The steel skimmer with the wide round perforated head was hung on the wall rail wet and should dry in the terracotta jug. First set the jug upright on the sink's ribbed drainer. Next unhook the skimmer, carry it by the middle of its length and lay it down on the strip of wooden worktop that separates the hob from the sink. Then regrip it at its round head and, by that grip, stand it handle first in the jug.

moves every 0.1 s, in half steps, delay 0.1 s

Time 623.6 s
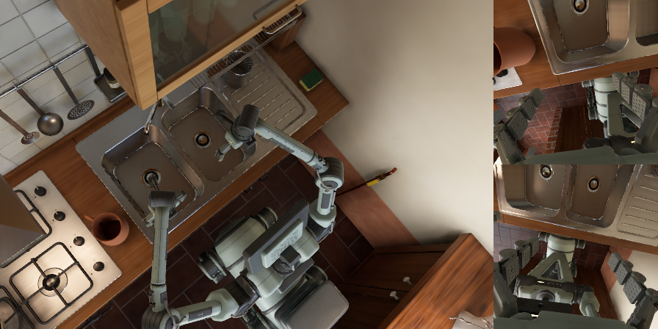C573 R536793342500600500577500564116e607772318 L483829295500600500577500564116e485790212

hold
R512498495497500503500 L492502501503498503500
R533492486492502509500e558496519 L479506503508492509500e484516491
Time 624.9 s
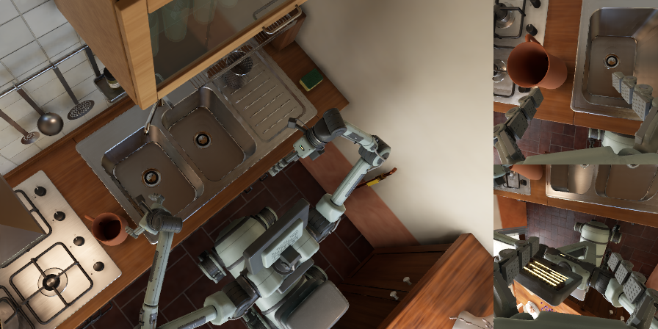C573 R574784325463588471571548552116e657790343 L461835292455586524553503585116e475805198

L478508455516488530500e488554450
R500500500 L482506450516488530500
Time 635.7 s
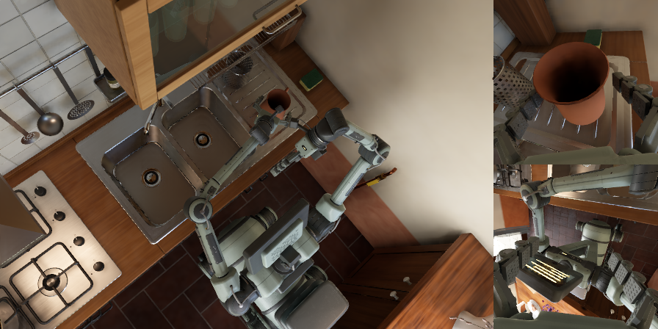C573 R575784325462588470571548551116e658791344 L587852405541555572587499451116e509823294

L447446430502498501500
L434448432503494503488
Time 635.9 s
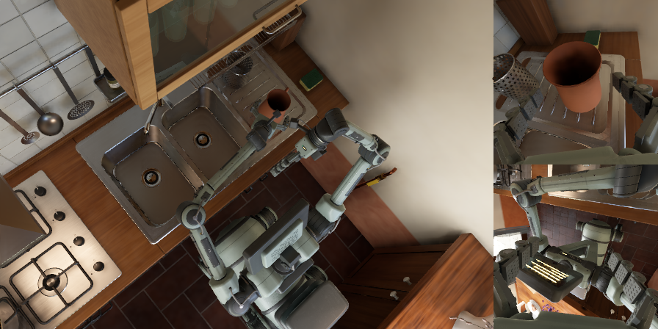C573 R575784325462587470571548551116e658791344 L583846397541555573587500451116e502818288

L421454442505490504500
L411462450506488505478
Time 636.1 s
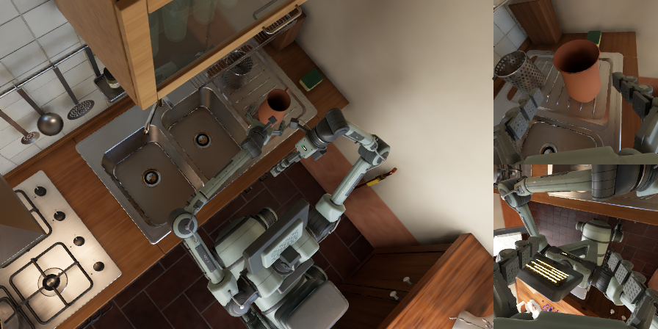C573 R575784325462587470571548551116e657792344 L576840390539554575588502453116e495814281

L405470457508486507500
L401472462510484506469
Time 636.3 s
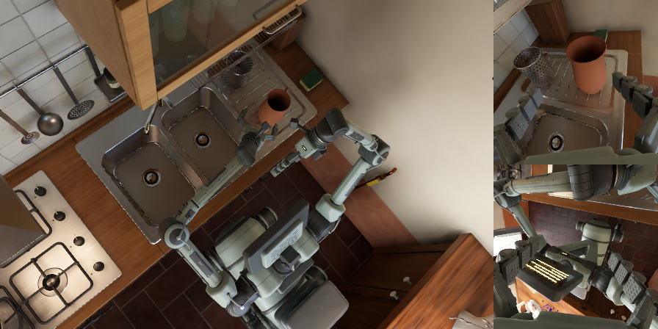C573 R575784325462587470571548551116e657792344 L566836384534553578590504457116e489811273

L400472463510484506500e456484425
L400472463510482506476
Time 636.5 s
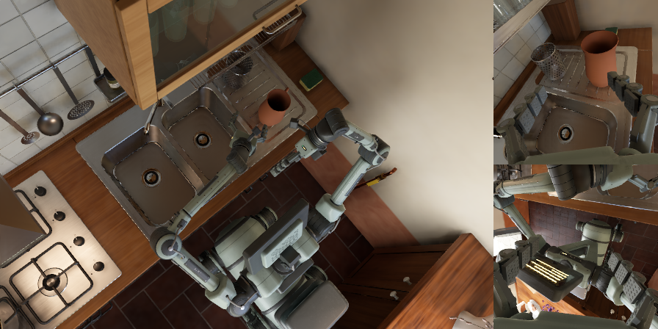C573 R575784325462587470571548551116e657792344 L556833380528550582593508463099e483810265

L400472463512482508500
L400472463509482508487
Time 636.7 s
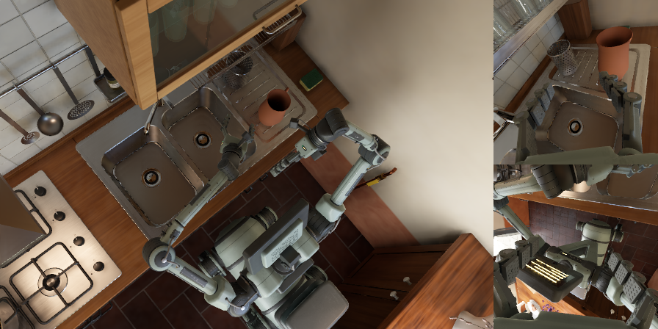C573 R575784325462588470571548551116e658791344 L545830376522547586595512470078e479808256

L398472465510482506500
L398472468512482505485
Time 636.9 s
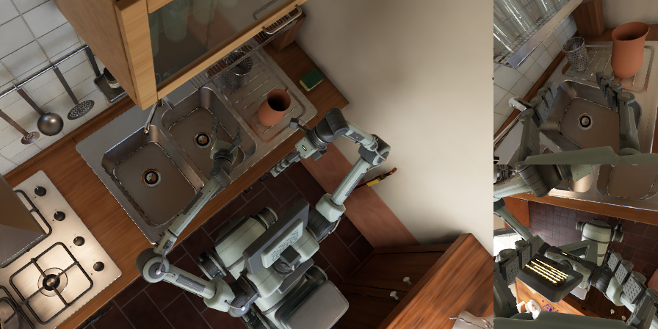C573 R575784325462588470571548551116e658791344 L533827372514544589596516477070e475809248

L399472470512482505500e477508435
L397472472512480505485e481508439
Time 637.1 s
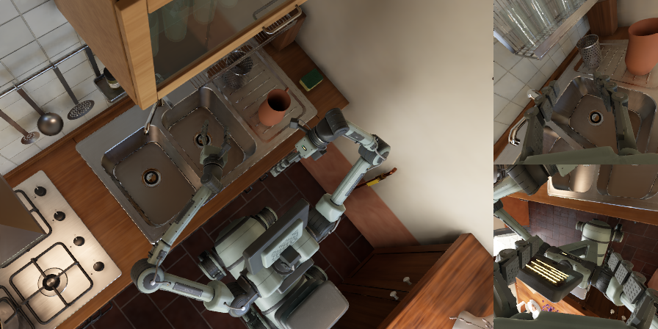C573 R575784325462587470571548551116e658791344 L522824368508540591597518484060e471810241

L398472475513478503500e482514445
L396472479516478503500e484518452
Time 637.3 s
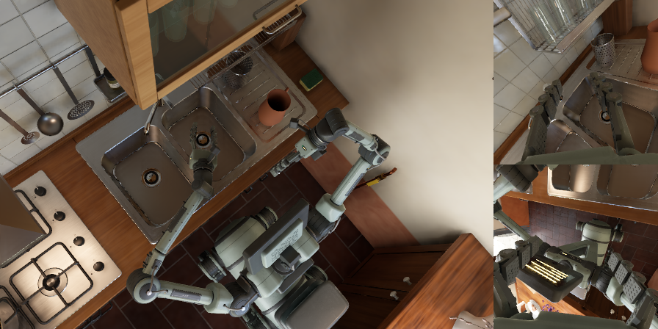C573 R575784325462587470571548551116e658791344 L511820365500535594598521492049e469811234

L395470483516478503500
L395472483514478502500
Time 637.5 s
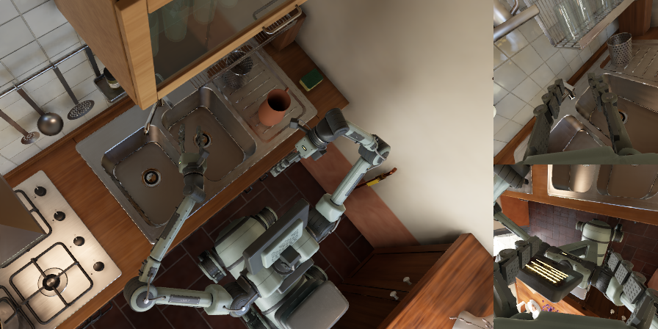C573 R575784325462588470571548551116e658791344 L499817362492530595598522501045e467813228

L394472488516476500500
L393472492517474499500
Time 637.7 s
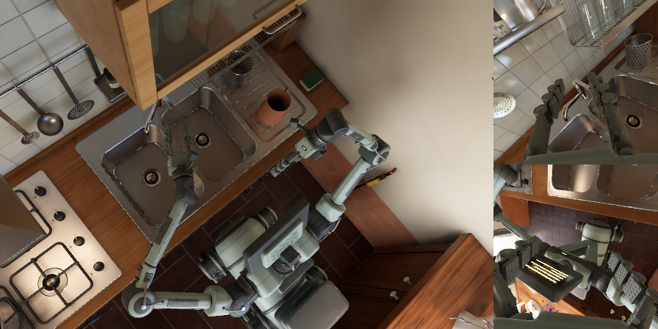C573 R575784325462588470571548551116e658791344 L488814360484524596597522511045e466816224

L393472495520474499500
L393472498521474497500
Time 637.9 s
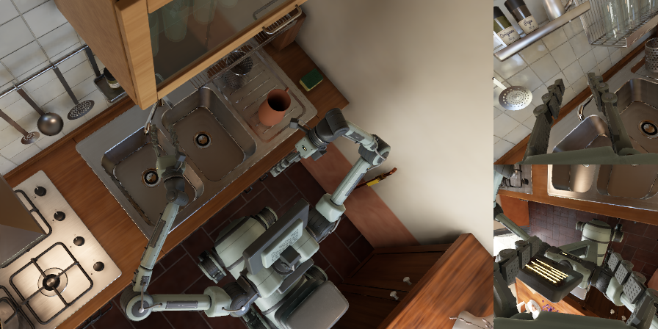C573 R575784325462588470571548551116e658791344 L476811360475518595596521521045e465818222

L392472502521474497500
L392472502521474497500
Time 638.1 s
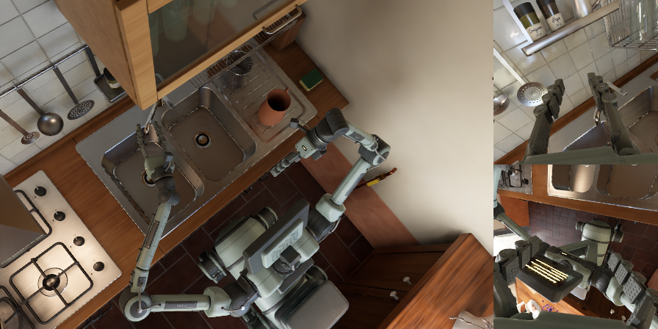C573 R575784325462588470571548551116e658791344 L464808359466511593593518532045e463821222

L394472503521472497500e497512519
L395472505521472497500
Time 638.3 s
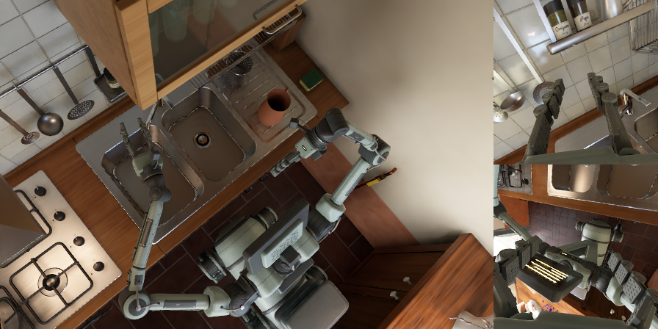C573 R575784325462588470571548551116e658791344 L452805360457504590590514542045e462824223

L401474504520474496500
L410476504518478497500
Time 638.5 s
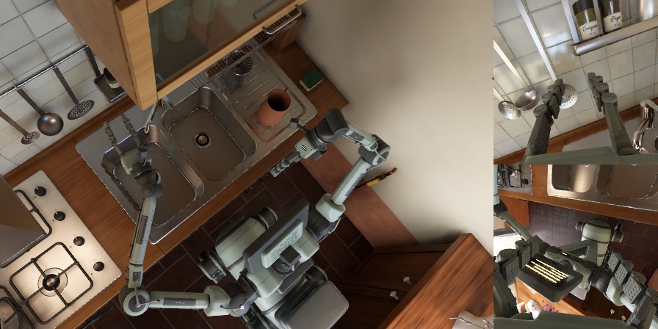C573 R575784325462588470571548551116e658791344 L440801360448498585585509552045e462825226

L431480501515482497500
L453488502510486498500
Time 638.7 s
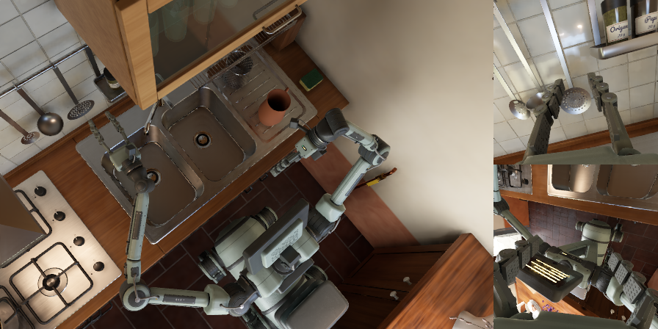C573 R575784325462588470571548551116e658791344 L430799361441493580580504559045e462826229

L477494502
hold
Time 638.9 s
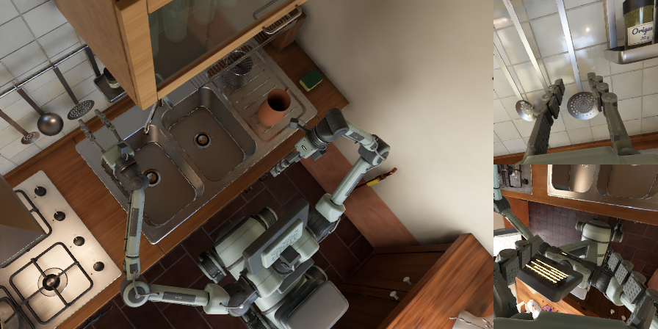C573 R575784325462588470571548551116e658791344 L424797361436491577577500564045e462827232

hold
L490496515502500501497
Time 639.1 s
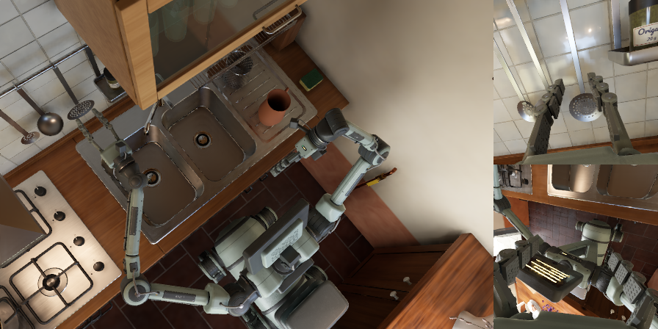C573 R575784325462588470571548551116e657791344 L423797361436490576577500564045e462827232

L477492533500500500496
L469492545
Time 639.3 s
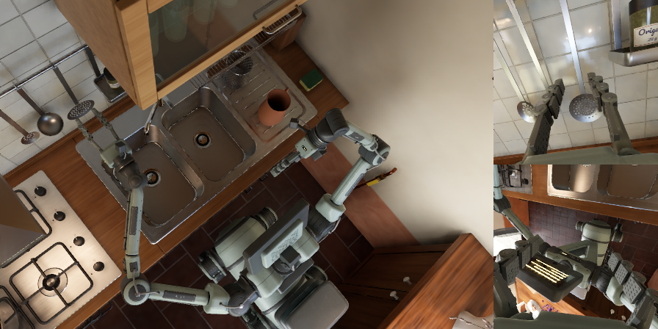C573 R575784325462588470571548551116e658791344 L422797362436490576577500564045e462827234

L467488548
L465488546
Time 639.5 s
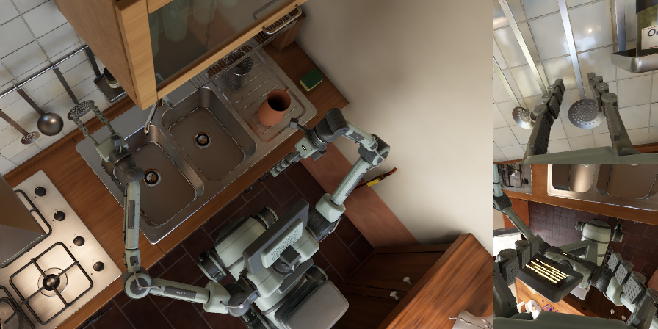C573 R575784325462588470571548551116e657791344 L419796367436490576576500564044e464826239

L466490545502500501485
L473492540
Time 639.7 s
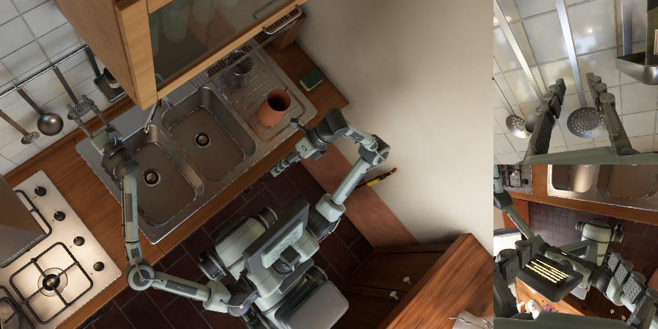C573 R575784325462588470571548551116e657791344 L415794372436490576577500564041e466826245

L479492530
L490494515
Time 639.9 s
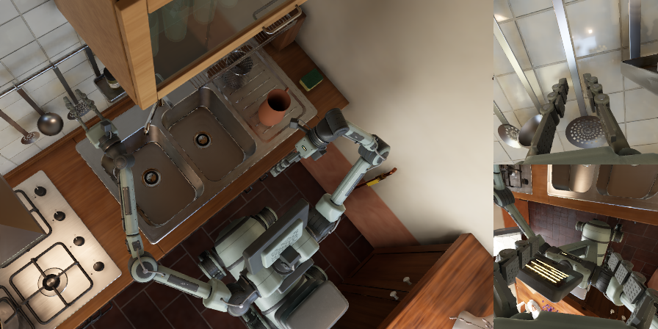C573 R575784325462588470571548551116e658791344 L411794377436490576577500564026e468825250

L496498505
hold
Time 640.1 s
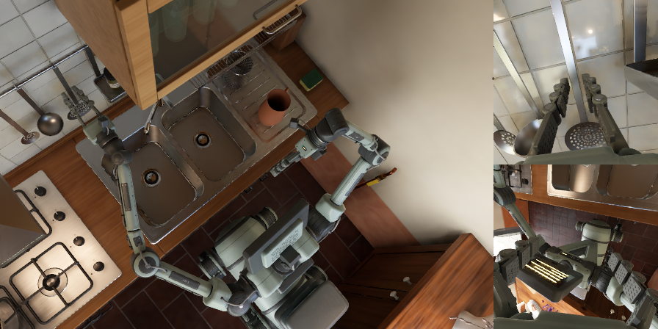C573 R575784325462588470571548551116e657791344 L410793379436490576577500564025e469825253

L500500500500500500475
hold
hold
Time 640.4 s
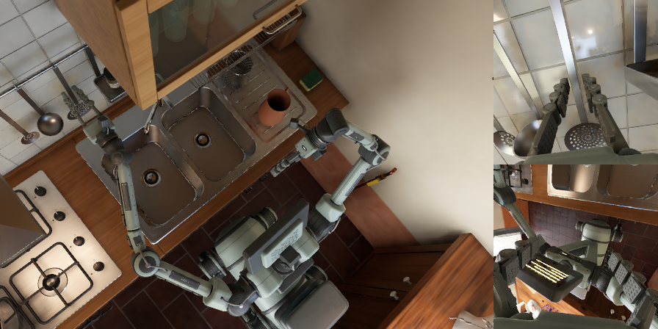C573 R575784325462588470571548551116e657791344 L410793379436490576577500564025e469825253

hold
hold
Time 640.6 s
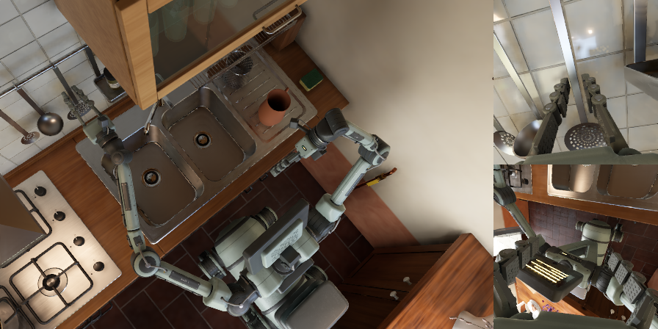C573 R575784325462588470571548551116e657791344 L410793379436490576577500564020e469825253

hold
hold
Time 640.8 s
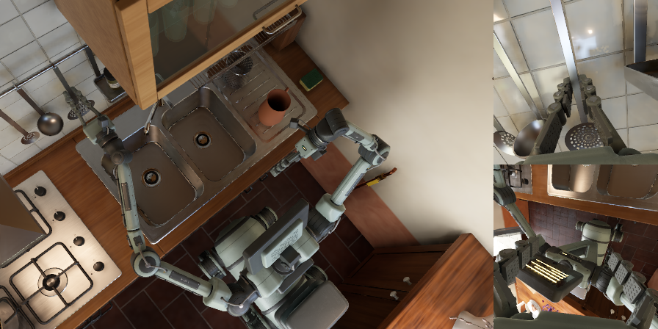C573 R575784325462588470571548551116e657791344 L410793379436490576577500564013e469825253

hold
L500482500
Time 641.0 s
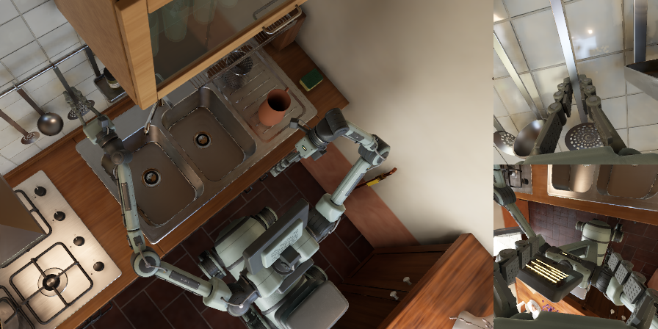C573 R575784325462588470571548551116e657791344 L410793379436490576577500564013e469825253

L501464498
L513458488
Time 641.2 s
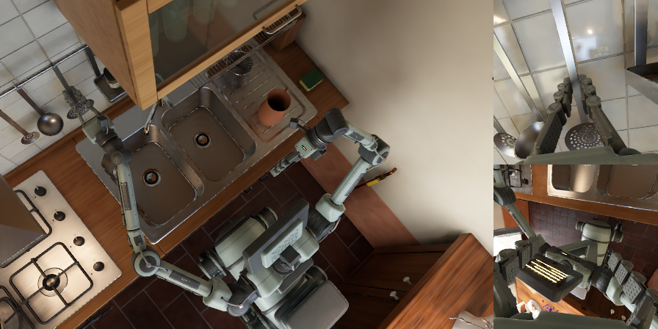C573 R575784325462588470571548551116e658791344 L410791379436490576577500564013e469824253

L525468474
L538482453
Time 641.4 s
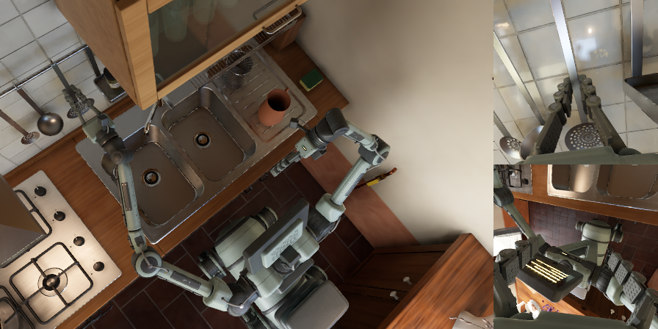C573 R575784325462588470571548551116e657791344 L412786377436490576576500564013e470822253

L549496437498500499500
L553506424497500497500
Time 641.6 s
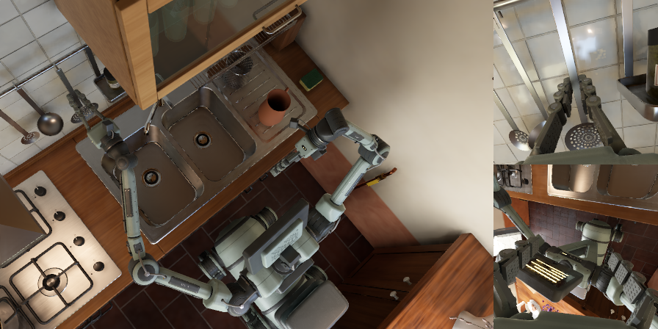C573 R575784325462588470571548551116e657791344 L416785371436490576576500565013e468821247

L549514418494500495500e482494413
L541530413488500490500
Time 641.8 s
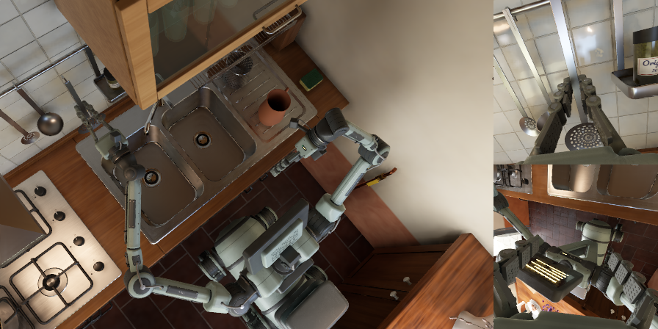C573 R575784325462587470571548551116e657791344 L422786362436492576576500565013e466821238

L533540410482498484500
L527546407480498483500
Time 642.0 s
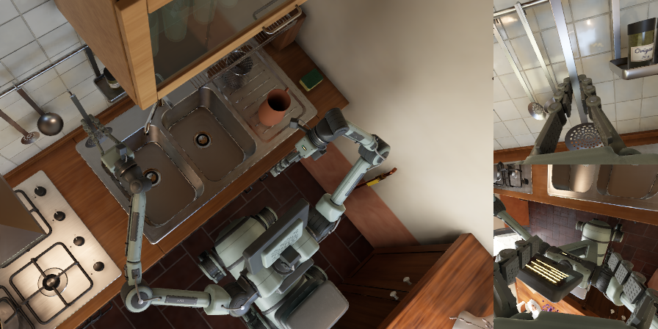C573 R575784325462588470571548551116e658791344 L427790353435499576576500565013e464820228

L526550409479498482500
L519556411476498479500
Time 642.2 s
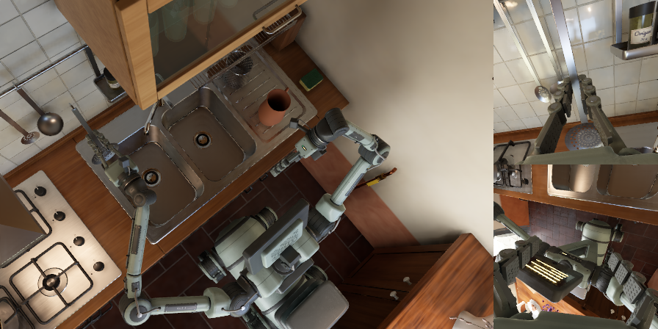C573 R575784325462588470571548551116e658791344 L430795342435509575576500566013e464821219

L515560415473498476500
L510562427473498476500
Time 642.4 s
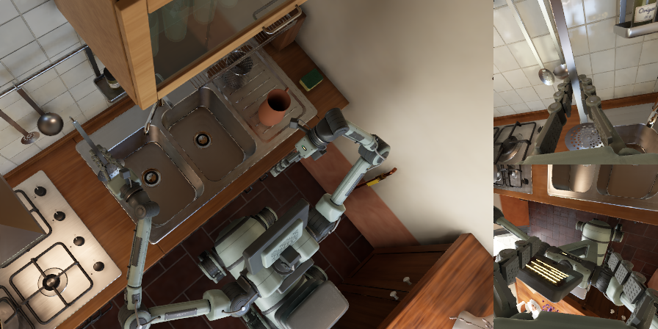C573 R575784325462588470571548551116e658791344 L432801333435521573575500566013e464822211

L505566436471500475500
L500566445471500475500
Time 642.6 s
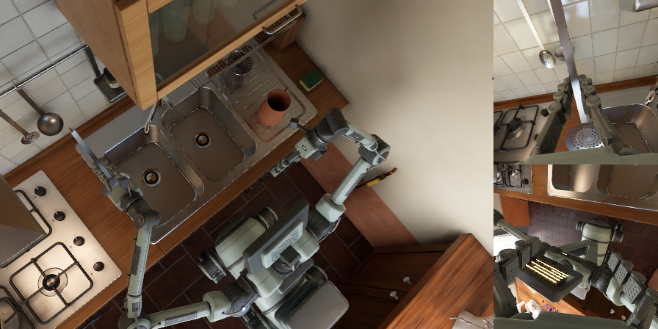C573 R575784325462588470571548551116e658791344 L433808325437534570575501566013e464823206

L497564452471500475500
L494564458471500475500e504498490
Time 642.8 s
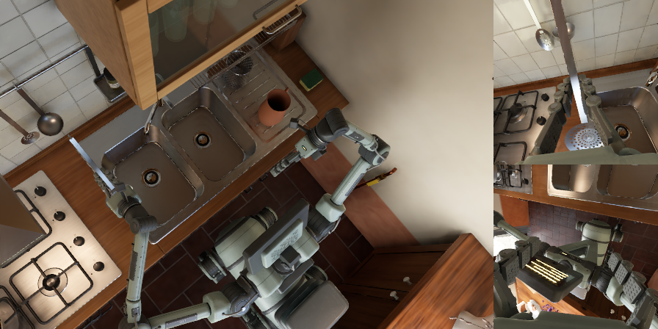C573 R575784325462588470571548551116e658791344 L433816319441547566575501566013e464824202

L490564462471500475500
L490562465471500475500
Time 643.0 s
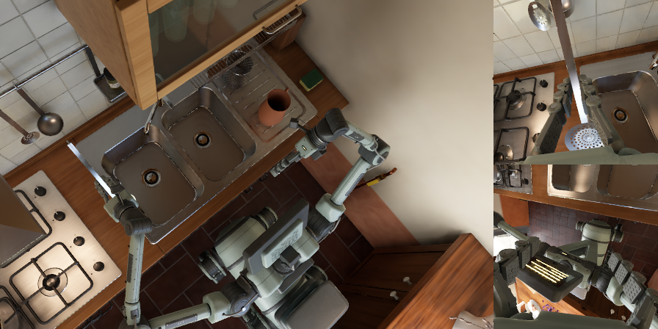C573 R575784325462588470571548551116e658791344 L432823314446559561575501566013e465824201

L489564470471500475500
L490564472473500476500
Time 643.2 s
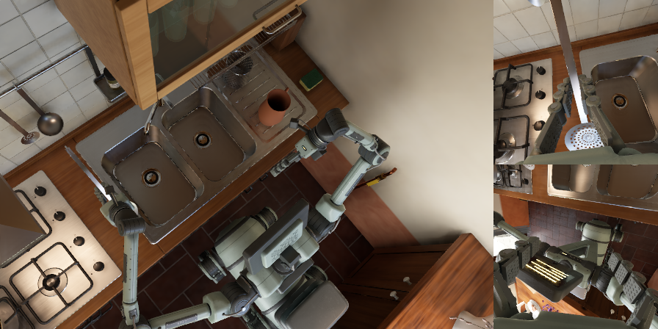C573 R575784325462588470571548551116e657791344 L431830311453570554575501566013e464825201

L488562474473500476500
L485562474473500476500
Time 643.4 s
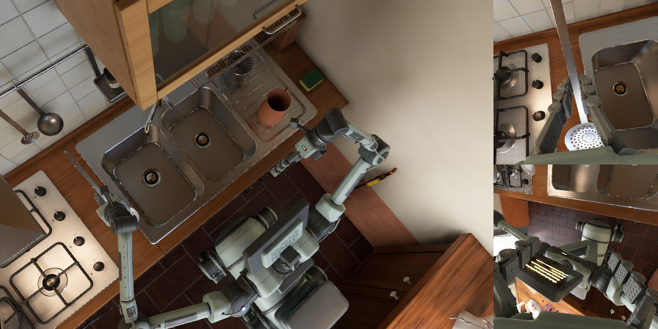C573 R575784325462588470571548551116e657791344 L430837308459579546576501565013e464825202

L487562475473500476500
L488564474473500476500
